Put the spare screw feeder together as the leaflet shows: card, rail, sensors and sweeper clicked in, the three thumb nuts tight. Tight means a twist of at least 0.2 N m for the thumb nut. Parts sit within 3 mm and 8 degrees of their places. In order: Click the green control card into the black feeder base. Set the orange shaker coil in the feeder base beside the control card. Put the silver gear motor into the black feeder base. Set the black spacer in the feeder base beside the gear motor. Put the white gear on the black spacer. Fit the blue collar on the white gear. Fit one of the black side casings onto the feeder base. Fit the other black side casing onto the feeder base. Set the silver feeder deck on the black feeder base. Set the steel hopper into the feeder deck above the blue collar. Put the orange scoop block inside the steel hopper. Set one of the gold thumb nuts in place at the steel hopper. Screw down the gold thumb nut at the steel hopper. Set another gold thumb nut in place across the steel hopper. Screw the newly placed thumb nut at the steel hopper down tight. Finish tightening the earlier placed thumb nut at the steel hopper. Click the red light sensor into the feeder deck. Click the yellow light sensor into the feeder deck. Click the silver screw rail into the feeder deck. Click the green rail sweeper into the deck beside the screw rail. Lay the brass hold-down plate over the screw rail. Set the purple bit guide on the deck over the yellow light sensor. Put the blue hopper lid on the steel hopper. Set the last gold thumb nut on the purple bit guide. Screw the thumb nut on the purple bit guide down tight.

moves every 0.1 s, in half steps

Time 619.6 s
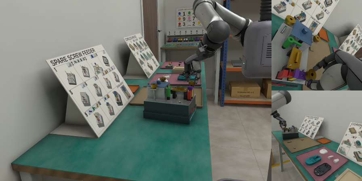C518 R547555456500600500443500583013t511522604i512558606m506538552r492536547e571488507

R500498500500408500500t500496500i500503500m500499502r500499502e505484560
R500498500500380500500t501497500m500499505r500499504
R502498501499368502500r500498505e504496606
R502498501499362502500t501499500m499500505r500499505
R503498499500362500500m499500505r500499504e504526625
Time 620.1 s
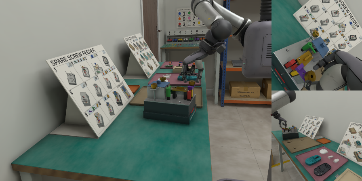C518 R547554455500600500404500528018t512518604i512561606m506537557r492534551e572486523

R503498499500360500500m500500502r500500503
R503498499500362500500m500500502
R502500501499364502500m500500502e509556602
R500500500499368502500
R497500501497372501500e494578562
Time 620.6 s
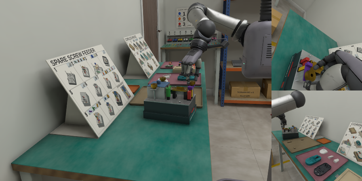C518 R547554456501600501422501437018t512518604i512561606m505536561r492534555e573495545

R496498500497376501500
R497498498497376501500e473602513
R497498498497370501500
R499498497497364501500
R501498498497360501500e458574431
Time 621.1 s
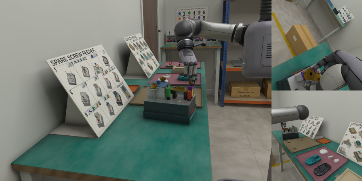C518 R547555456500600501499501400018t512518604i512561606m505536562r492534555e568513547

R502500497496378500500
R504506498496414500500
R504508498498452499500
R503506499500478500500
hold
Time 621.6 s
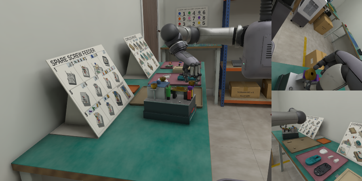C518 R547555456501600500561499421018t512518604i512561606m505536562r492534555e564520537

R501500498
hold
hold
Rt500504500i500493499
hold
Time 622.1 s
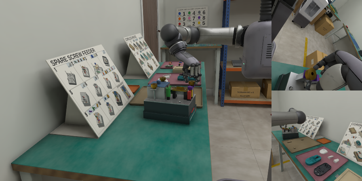C518 R547556456501600500562500422017t512519604i512560606m505536562r492534555e563520537

Rt500504500
Rt500504500i501500500
hold
Rt501502499i501496499
Rt501506499i501491498m500500498r500500499
Rm500500497r500500497
R501500498500524500500
R500500500500566500500t501506498m500500497e519486549
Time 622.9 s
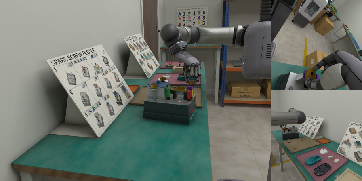C518 R547556455501600500560500420011t512523604i513555605m505536559r492534553e564520537

R502500501500606500500t501508498i501492498r500500498
R502498501500630500500m500500497r500500498e540438575
R503498499497636501500t502509498i501490498r500500498
R504498498497630501500t502511497i501489497m500500497r500500498
R504498498496622500500t503513496i502487496r500500498
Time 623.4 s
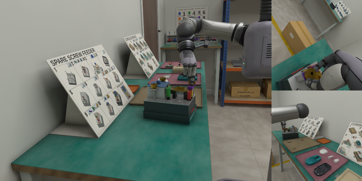C518 R546556456500600501482501402010t512523604i513554605m505536556r492534550e571507549

R504498498497618501500t503515496i502486496m500500498e533388474
R505498496497618501500t504516495i502485495m500501498r500501498
R505498496499624502500e510424431
R503498495499632502500t505516495
R502498494498640503500r499501499
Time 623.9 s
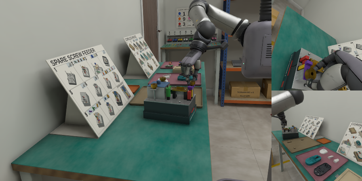C518 R547556456501600501414501449009t511524604i513554605m505537553r492535547e575488539

R502498494500644504500e496458375
R502498494500644504500
R500500493501644503500e495490369
R500500493502646501500
R500498493502646501500t507517495i502486495r500501500e494518385
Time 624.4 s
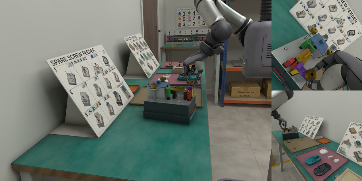C518 R547556456500600499410501544010t509523604i513553605m505537553r491536547e574482515

R500498493504618500500
R500498493503572499500
R497498493503534499500t509517495
hold
hold
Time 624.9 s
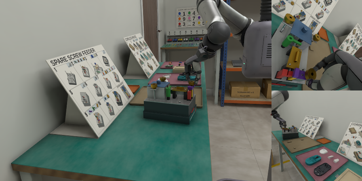C518 R547556456500600501444499583010t510524604i513554605m505537553r491537547e574484504

R496500495
hold
hold
R496494495t506512497i502490497
R494490494t502503499i501497499
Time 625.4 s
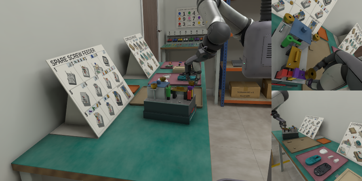C518 R548556456500600501445499583010t511524604i513554605m505537553r491537547e574484504

R493490493498494499500t500499500i500501500
R494492491497482501500t500498500i500502500
R495494492498446499500t500497500i500502500e499492535
R499498497498406499500t500496500i500503500e500488564
R501498498500378500500t501497500m500500502r500499502
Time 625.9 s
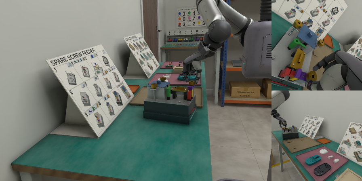C518 R546555455500600500427500568015t510520604i513558605m505537553r491537547e574483509

R502498501500364500500i500503500m500500505r500498505e500496609
R503498499500360500500t502499500m500498506r501498505
R503500499500358500500m500499506r501498505e497528628
R502500501500358500500m500500505r500499504
R502500501499360502500
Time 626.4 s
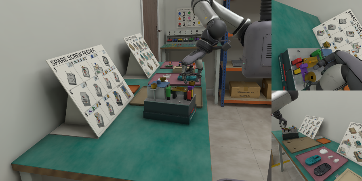C518 R546555455501600500402501478018t512518604i513561605m505536560r492534553e574485532

R502498501499364502500r500500502e502560603
R500498500499370502500
R498498499497376501500e485584561
R497498498497378501500e473606542
R497498498497378501500m500500501
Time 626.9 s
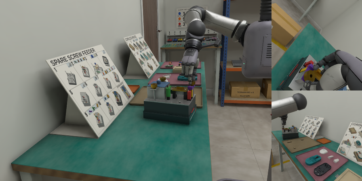C518 R547555455501600501457502410019t512518604i513561605m505537562r492534555e573499548

R498500499497370501500e461616490
R501498498497364501500
R501498498497358501500e459582434
R502500497497370501500
R502504497497404498500
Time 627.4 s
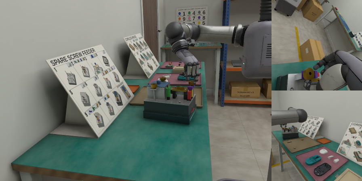C518 R546555455500600501546501411018t512518604i513561605m505537562r492534555e565518540

R504508498498444499500
R503506499500474500500
hold
hold
hold
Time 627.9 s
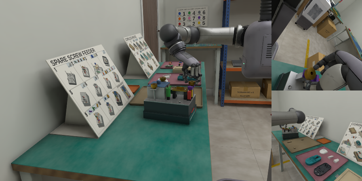C518 R547556455500600501566500425018t512518604i513561605m505537562r492534555e563520535

hold
Rt500504500i500495500
hold
Ri500495500
Rt500503501i500495500
Rt500503501i500495500
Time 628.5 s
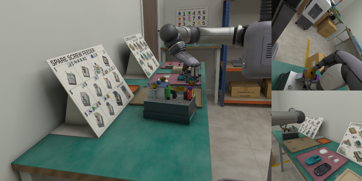C518 R546556455500600501566500425012t512522604i513556605m505537562r492534555e563520535

Rt500504500i500499500
R500500500500516500500t500502499i500497499
R500500500500558500500t501507498i501491498m500500499r500500499e514492545
R500500500500602500500t501512496i502486495m500500497r500500497
R502500501499630502500t502516495i503483494e537450580
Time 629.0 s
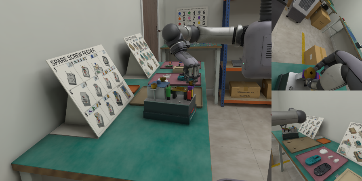C518 R546556455500600502546501411009t512524604i513553605m505537561r492534554e565518540

R503498499497638501500t503516495m500500497
R504498498497632501500m500500497r500500498
R505496496496626500500r500500498
R507498497496620500500m500500497r500500498
R507498497497618501500e533392459
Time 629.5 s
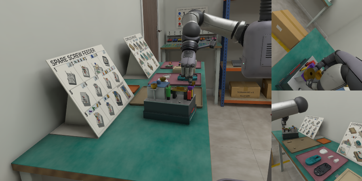C518 R546556456501600502457502410008t509524604i513551605m506537557r492534551e573498547

R506498494497620501500t507517495i502487495m500500497r500500498
R504498493499630502500e510428417
R504498493498638503500e502440395
R504498490500644504500t509517495m500501498r500501499e498452379
R502498489500646504500e499466367
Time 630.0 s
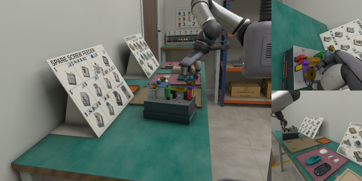C518 R546556456502600500405502468008t508524604i513552605m506537554r492534549e575483531

R502498489501648503500e500480365
R501498491501648503500t510517495r500501499e501496371
R500498493502648504500e499512381
R498498492503630502500e490528406
R497498493503590502500
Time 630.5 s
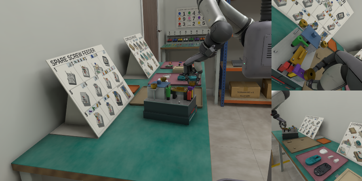C518 R547556455500600499429501570009t509523604i513551604m506538553r492535547e575483508

hold
Rt511518495i502488496r500501499
hold
hold
hold
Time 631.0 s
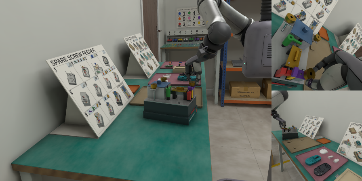C518 R548556455500600500445500583009t511523604i513552605m506538553r492536547e574484504

R491494499t508515496i502489497
R489490498500500500500t503506499i500495499
R489490495500496500500t500499500i500501500
R488492490500484500500t500499500i500502500
R491494492500446500500t501498500i500503500e500492531
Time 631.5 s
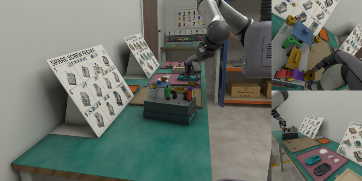C518 R547555454500600500442500582014t509520605i513553605m506538553r492536546e574484504

R494496494500406500500t502498500i500504500e498488563
R498498499500374500500t503497500i500506500m500499504r500499503e498488593
R502498501500362500500t503498499m500500505r500498505
R502498501500356500500t503499499m500500505r500498506e499508625
R503498499500356500500t501501500i500502500m500500505r500499505
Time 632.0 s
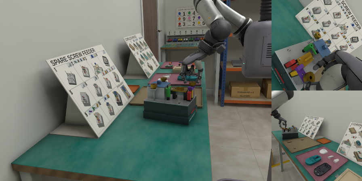C518 R546555454501600500401501516020t513516604i513560605m506537557r492534551e574482521

R503500499499356502500m500499504r500499504
R502500501499356502500m500499504e500554620
R502500501497362501500
R500498500497370501500e491574582
R498498499497376501500
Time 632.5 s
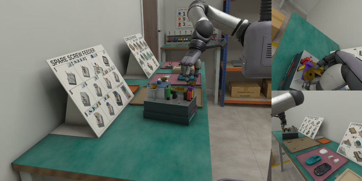C518 R546555454501600501432502427019t513517605i513561605m506536562r492533555e574492543

R497498498497378501500e473608540
R497498498497376501500e464622513
R498500499497370501500
R498498499497362501500e459598453
R502498497497356501500
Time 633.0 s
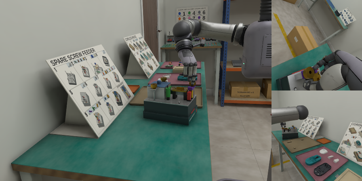C518 R546555454501600502512502401019t513517605i513561605m506536562r492533555e567513545

R502500497496364500500e464554414
R504504498496400500500
R504508498498438499500
hold
hold
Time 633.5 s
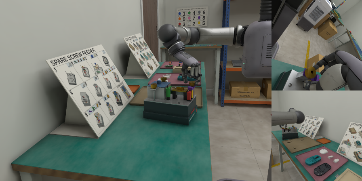C518 R546556454501600500570500428019t513517605i513561605m506536562r492533555e562520533

hold
hold
Rt500502500i500499500
Rt500506500i500495500
hold
Rt500505500i500498500
